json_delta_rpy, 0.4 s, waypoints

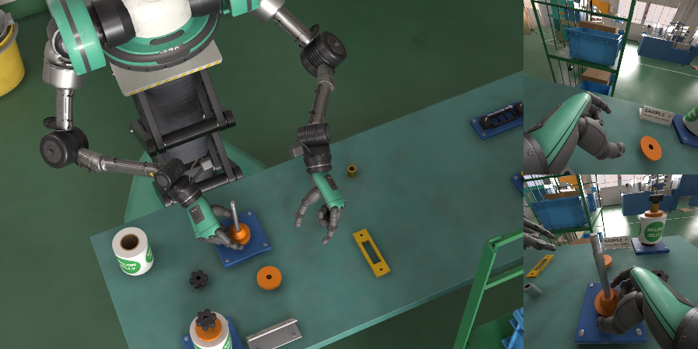R 544 -15 37, 19 64 -75, 96 -29 -1, 41, tips 15 8 124, 15 86 125, 6 43 71, -10 41 62, -21 39 56. L 665 132 123, 34 -62 -70, -88 -47 0, 42, tips 15 -8 124, 15 -86 126, 6 -44 74, -10 -40 66, -22 -39 60. Base. Camera 1584 -263 1813, -54 17 -82, 39 92 -7

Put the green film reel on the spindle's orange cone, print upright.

{"right": {"position": {"x": -10.5, "y": -35.2, "z": 23.6}, "grip": 0.70, "thumb": {"thumb_x": -0.1, "thumb_y": -20.0, "thumb_z": -0.9}, "index": {"index_x": -0.1, "index_y": 17.8, "index_z": -0.9}, "middle": {"middle_x": 0.0, "middle_y": 0.1, "middle_z": 2.7}, "ring": {"ring_x": 0.0, "ring_y": 0.2, "ring_z": 3.4}, "little": {"little_x": 0.0, "little_y": 0.0, "little_z": 2.0}}, "left": {"position": {"x": -0.4, "y": -0.2, "z": 0.3}, "rotation": {"roll": 0.2, "pitch": 0.1, "yaw": -0.6}, "grip": 0.43, "thumb": {"thumb_x": 0.2, "thumb_y": 0.2, "thumb_z": 0.0}, "index": {"index_x": 0.2, "index_y": -0.6, "index_z": 0.0}, "middle": {"middle_x": 0.0, "middle_y": 0.0, "middle_z": 0.1}, "ring": {"ring_x": -0.1, "ring_y": -0.1, "ring_z": -0.1}, "little": {"little_x": 0.4, "little_y": -0.3, "little_z": 0.0}}, "base": {"forward": 0.0, "left": -0.3, "turn_left": 0.0}}
